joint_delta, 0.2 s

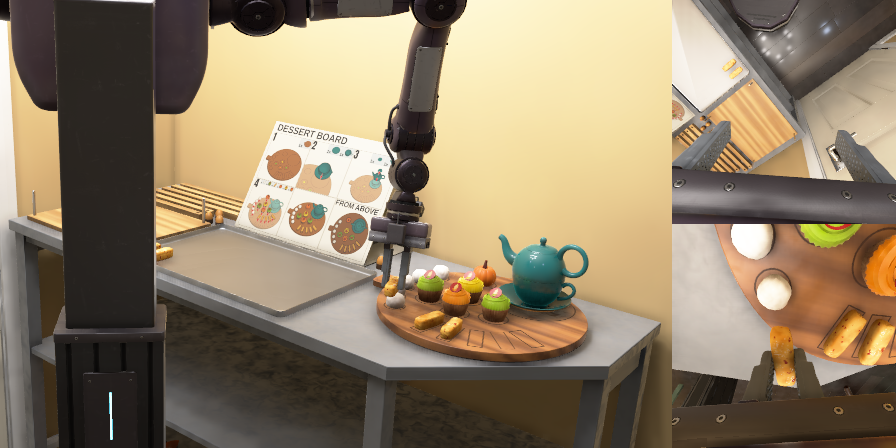R joints 31 99 -98 101 -36 4 -62, 109 -507 92, -22 12 -97, -47 -88 0, 20. L joints 149 19 -137 83 -81 56 134, 513 189 591, 0 0 -100, 0 100 0, 110. Torso joints 909. Base. Camera -1384 -116 665, 94 -17 -29, -16 -99 5

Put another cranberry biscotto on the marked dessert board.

R499517448449549547434495 L498503502503502496503500 T502 B500500500
